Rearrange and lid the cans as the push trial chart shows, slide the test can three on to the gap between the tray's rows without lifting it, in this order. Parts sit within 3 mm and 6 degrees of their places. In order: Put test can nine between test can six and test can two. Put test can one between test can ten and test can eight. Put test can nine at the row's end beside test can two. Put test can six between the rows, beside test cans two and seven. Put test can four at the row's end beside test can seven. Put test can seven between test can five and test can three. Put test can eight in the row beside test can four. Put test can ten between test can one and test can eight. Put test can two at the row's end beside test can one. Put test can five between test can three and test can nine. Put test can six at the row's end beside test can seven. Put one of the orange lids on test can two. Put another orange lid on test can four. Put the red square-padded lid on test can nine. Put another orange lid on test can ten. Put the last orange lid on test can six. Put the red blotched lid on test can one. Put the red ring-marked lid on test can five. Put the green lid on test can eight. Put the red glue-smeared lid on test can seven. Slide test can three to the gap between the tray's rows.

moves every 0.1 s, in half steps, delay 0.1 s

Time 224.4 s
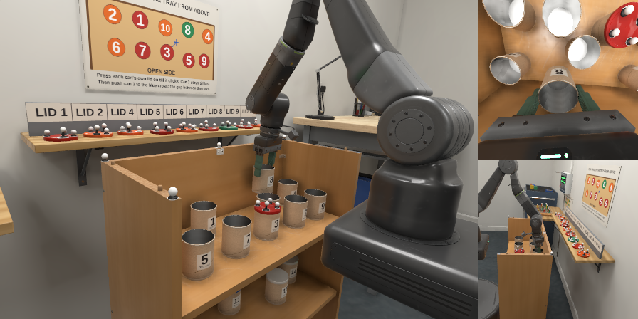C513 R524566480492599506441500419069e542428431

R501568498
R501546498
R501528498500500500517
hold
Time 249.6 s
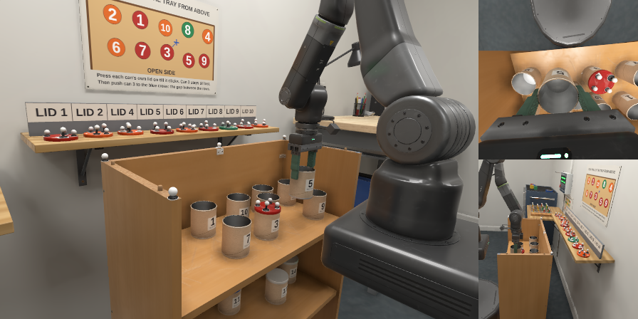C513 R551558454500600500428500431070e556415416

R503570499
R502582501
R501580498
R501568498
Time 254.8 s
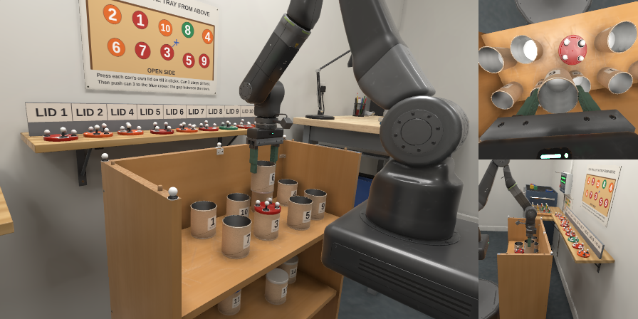C513 R520554457500600500422500438070e543418412

R449482432
R448492414
R450502407
R451506405499500502500
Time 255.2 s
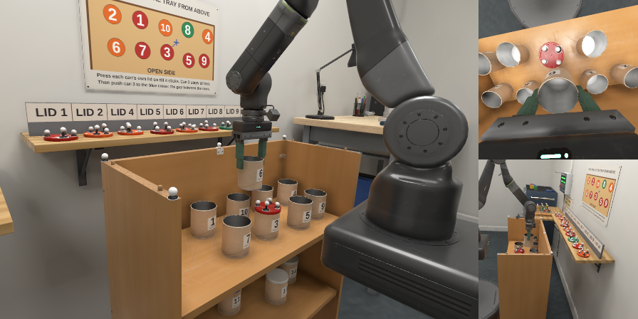C513 R509550444501600500422501437070e542415402

R454510404
R456512403
R456514403
R456514403
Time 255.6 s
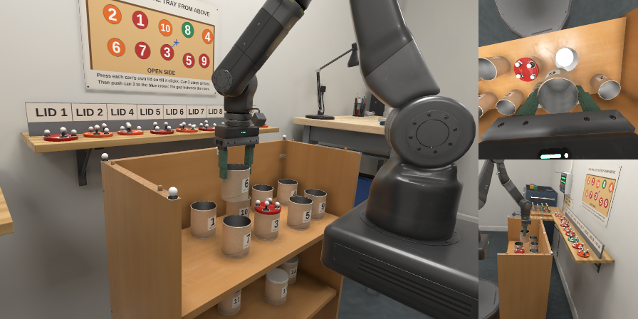C513 R499552424500600501422501438070e537415392

R454514404
R453514409
R454514416
R457514427
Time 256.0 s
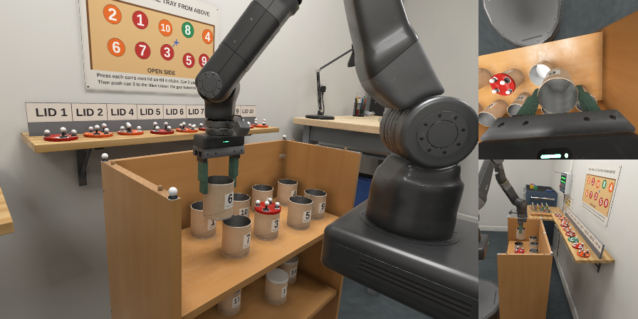C513 R489555404500600501422501438070e531417381

R465512445
R477508464
R489504482
hold
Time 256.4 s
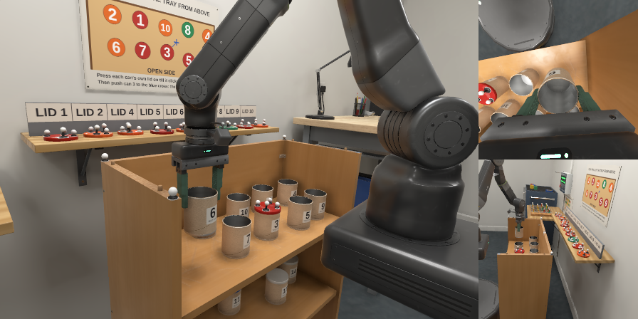C513 R481557391500600500422500438070e526419375

hold
hold
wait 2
R503498502
hold
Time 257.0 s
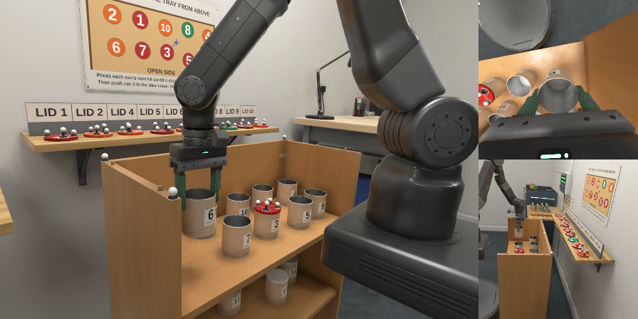C513 R481558391500600500422500437070e526420374

R503498502
hold
hold
R502520501
R499544502
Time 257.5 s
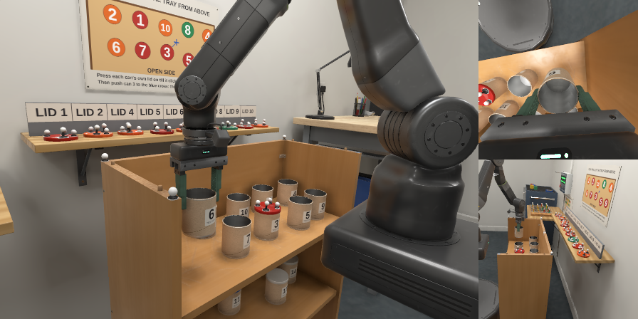C513 R481558391500600500422500438070e526420375

R499570502
R500582500
R502582501
R502568501
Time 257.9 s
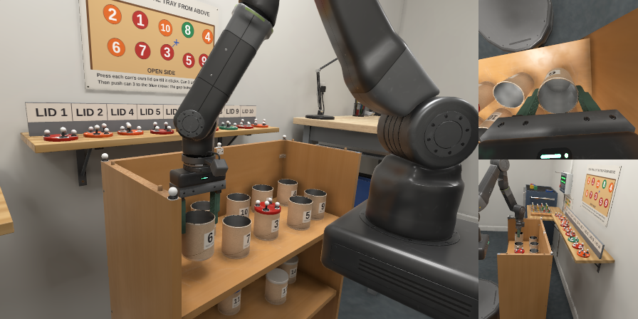C513 R481573391500600500422500438070e514428375

R502548501
R503528499499500502516
R503510499
hold
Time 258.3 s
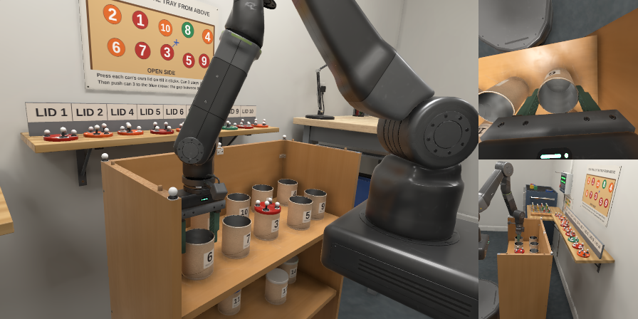C513 R481583391500600500422500438070e505436375

hold
hold
hold
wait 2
R499484502
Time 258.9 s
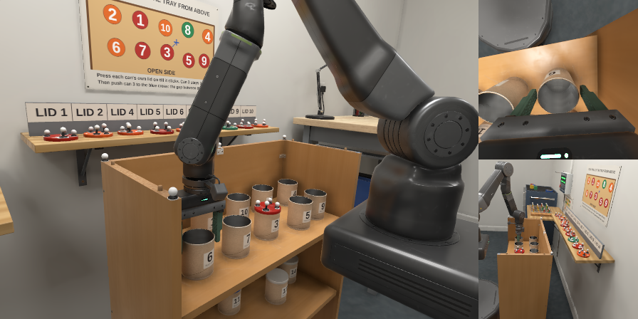C513 R481583391500600500422500438086e505436375

R494466506
R483442518
R474424529
R462414538
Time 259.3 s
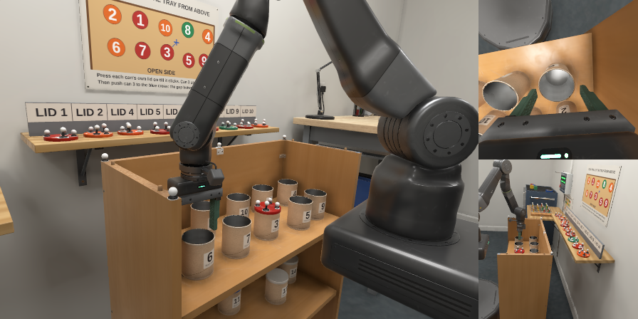C513 R478574393500600500422499437086e510432376

R453412545
R448412551503502499500
R445416551
R440420553505508503500
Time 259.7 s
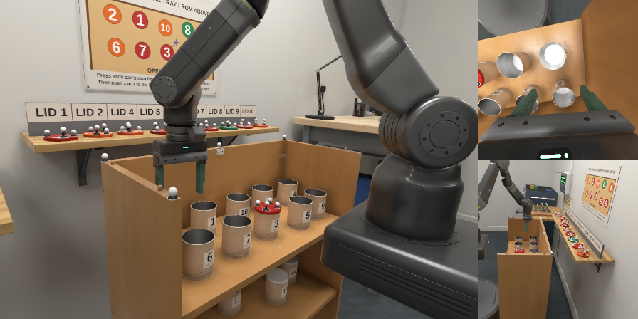C513 R468556403500600500421500438086e519424381

R435426553507514504500
R431428555509518505500
R429432556510518506500
R425436558511518504500
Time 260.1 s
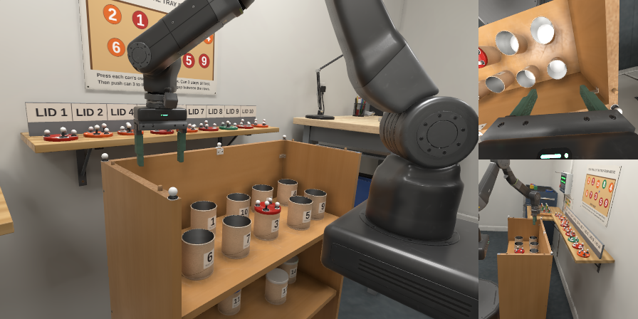C513 R453540415497600506416501446086e522423384

R423440557511518504500
R420444558510518506500
R418448559512518507500
R415456560512520507500
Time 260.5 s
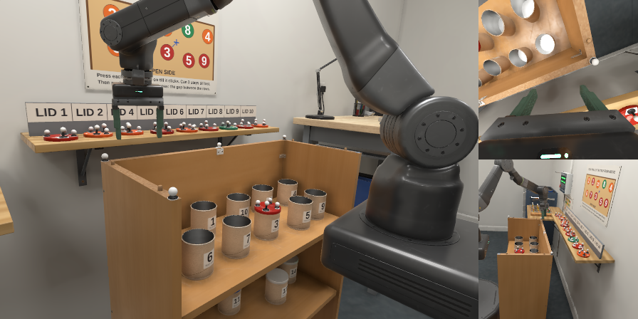C513 R436527427495599514409502458086e516427387

R412464560510518506500
R410474561510518506500
R410482561510516506500
R413490559507512504500
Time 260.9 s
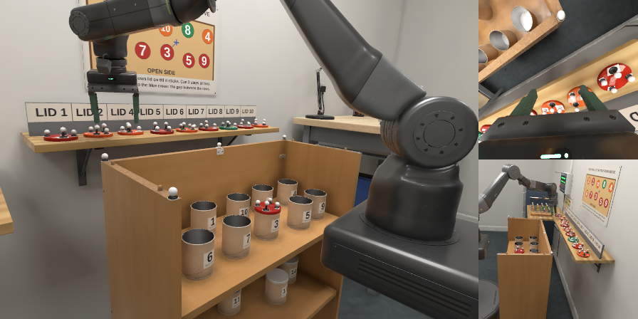C513 R417521440494597522404501472086e505439392

R422496552505508503500
R441502538
R463502525501500503500
R483500513
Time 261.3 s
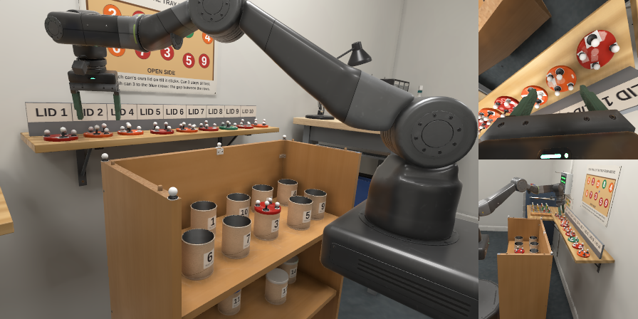C513 R402521450495597525403501477086e490461397

hold
hold
hold
hold
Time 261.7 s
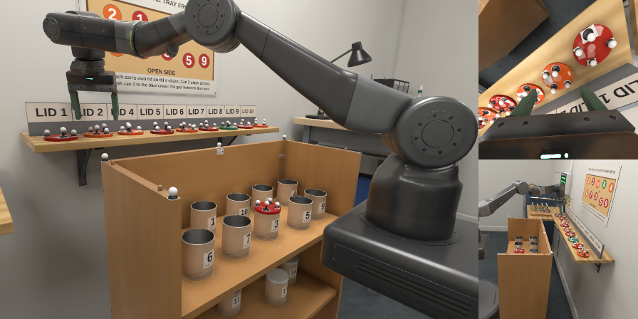C513 R400521451494597525403500476086e488466398

hold
R503496499
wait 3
R504516500
R505534499
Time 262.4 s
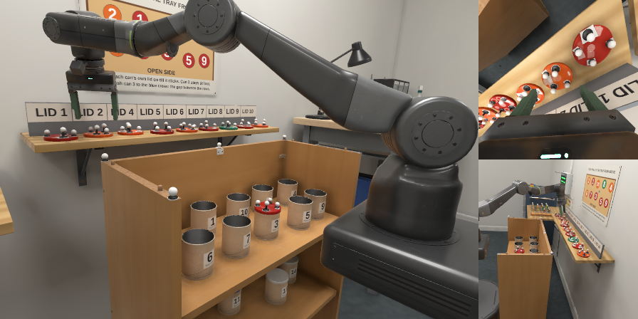C513 R400521451494597525403500476086e488466398

R504544500
R503540499
R503532499
R503520499
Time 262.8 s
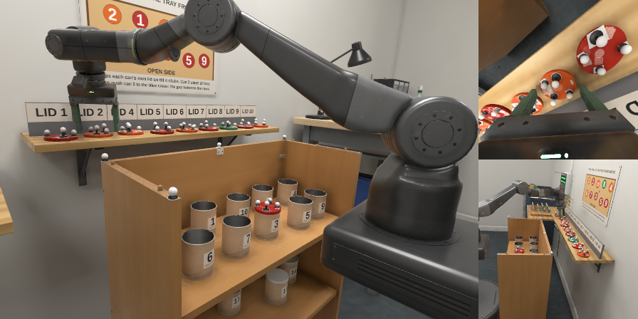C513 R400530451494597525403500476086e488466398

R503508499
hold
hold
R504498500500500500482
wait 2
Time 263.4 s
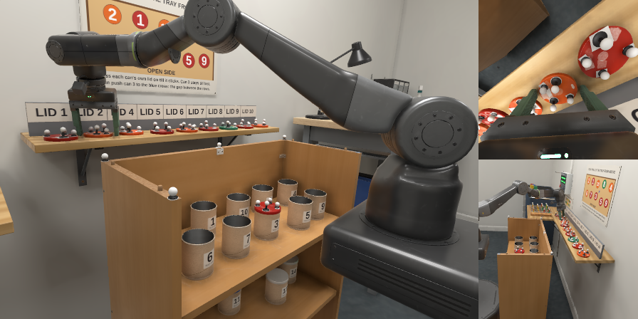C513 R400532450494597525403500476086e488466398

hold
hold
hold
R503496499
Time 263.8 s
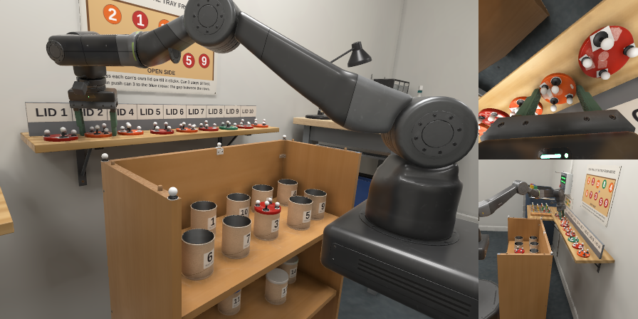C513 R400532450494597525403500476072e488466398

R512490495500500500494
R528480488
R551470476
R570468466500500500506
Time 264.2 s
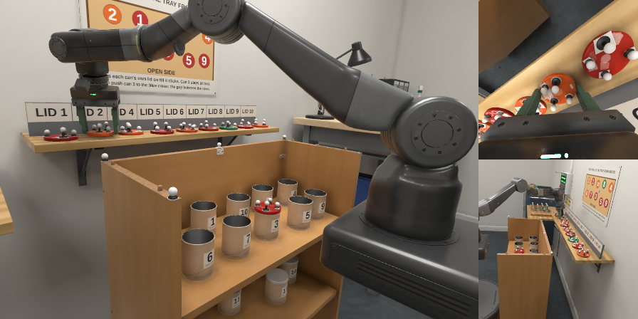C513 R404530449494597525403500476070e490461398

R584474454
R588482442500500500500
R589492434
R588500431
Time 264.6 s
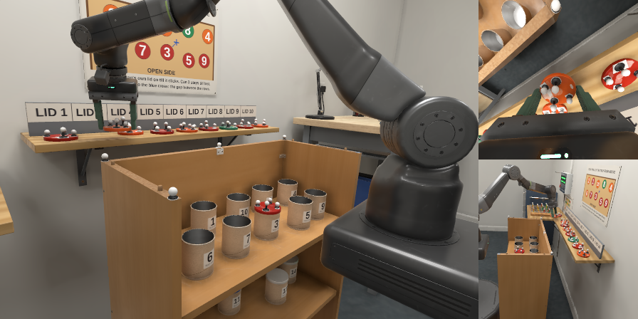C513 R421525438493596526403499476070e504440392

R585508429
R583512428
R580522429
R577534434
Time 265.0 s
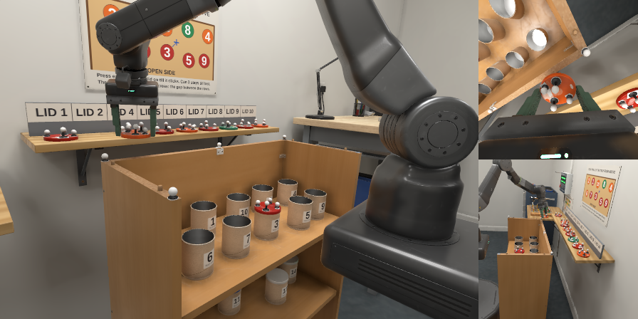C513 R439528423493596526403500476070e517426384

R570554446
R561570459
R548586477
R536596490
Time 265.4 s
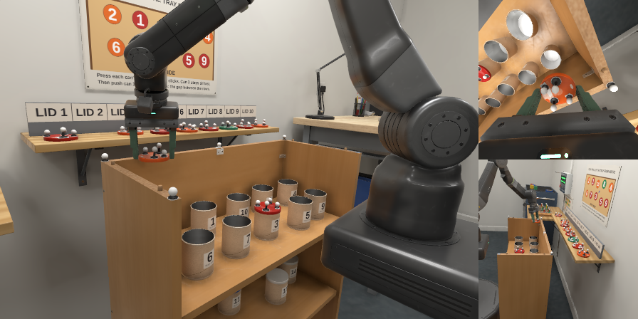C513 R452540412494596526403500476070e522422378

R524596502
R516586509
R509566512
R505544507
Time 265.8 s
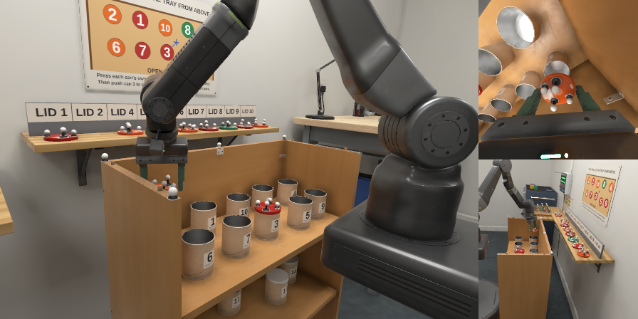C513 R457560413494597525403500476070e513429379

R502520504
hold
hold
hold
hold
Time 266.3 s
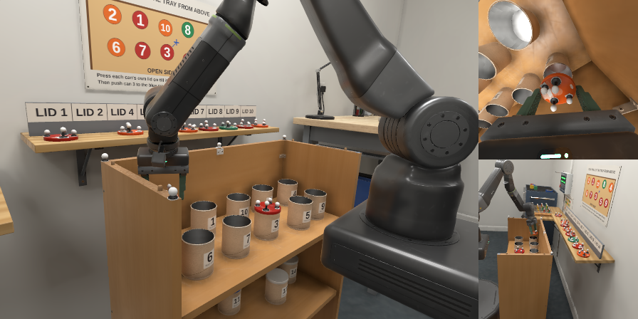C513 R457564414494597525403500476070e509432380

R503512499
R501526498500500500490
R501536498
R501536498
R503530499
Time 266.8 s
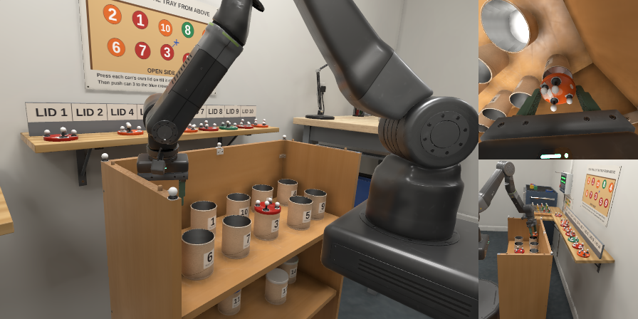C513 R457569414494597525403500476070e506436381

R503524499
R502516501499500502490
R502514501499500502490
R504514500
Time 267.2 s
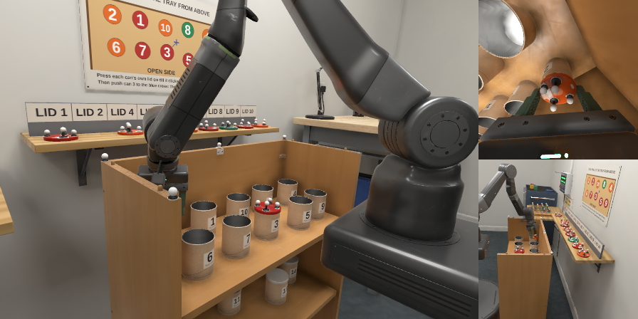C513 R456575413494597525403500476073e503439381

R503516499
R502514501
R502518501500500500500
R502520501
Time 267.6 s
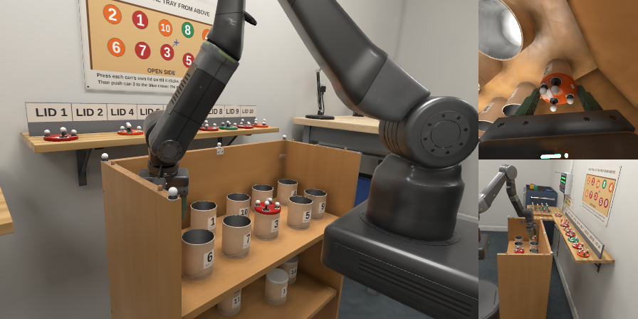C513 R457577413494597525403500476075e501441381

hold
hold
R503508502
R503500502499500497513
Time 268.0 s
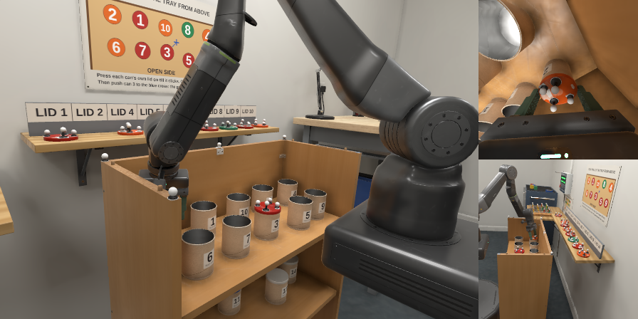C513 R456577413493596526403499476075e501441381

R504498500
R504498500
hold
hold
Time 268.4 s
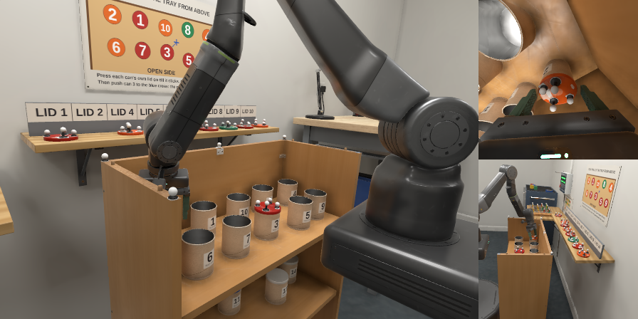C513 R457577413494597525403500476088e502441381

hold
R500494500
R500482500
R502464501
R503436502
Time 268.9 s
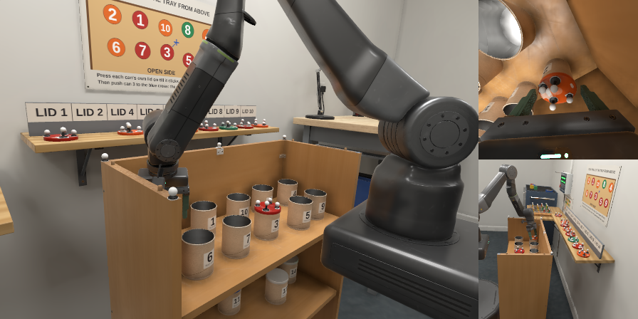C513 R456576413494597525403500476088e502440381

R503414502
R504396505
R505390507500502500500
R505394512500506500500
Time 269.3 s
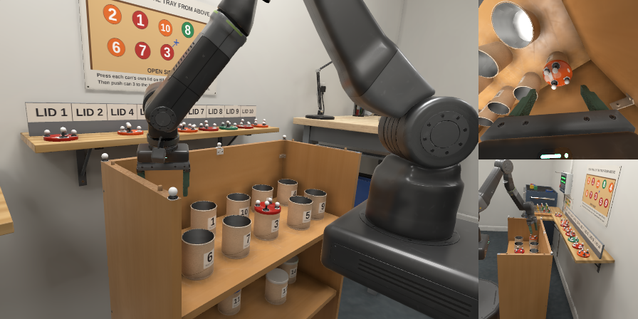C513 R457559414494597525403500476088e513430380

R503402518498512499500
R494414534497516501500
R482424547497518501500
R465438565496520500500
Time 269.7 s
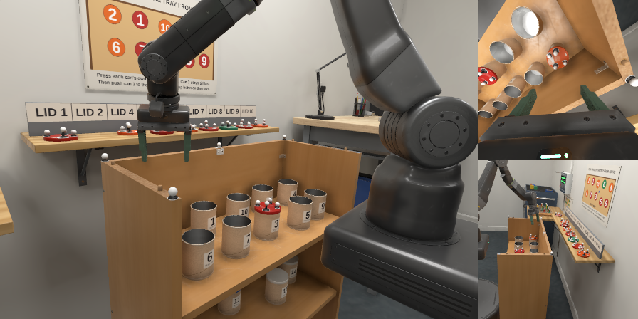C513 R457538418495597524401499484088e524421381

R451446578496522500500
R442458584496524500500
R439466585497524501500
R438472584497522501500
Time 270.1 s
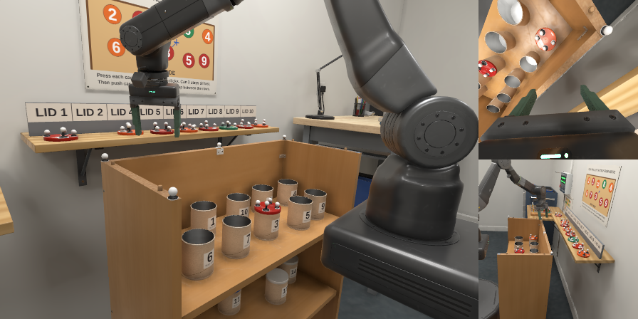C513 R447527434499598521400499500088e521424388

R436474583497522501500
R433478584497522501500
R433482584497522501500
R435488578497520501500
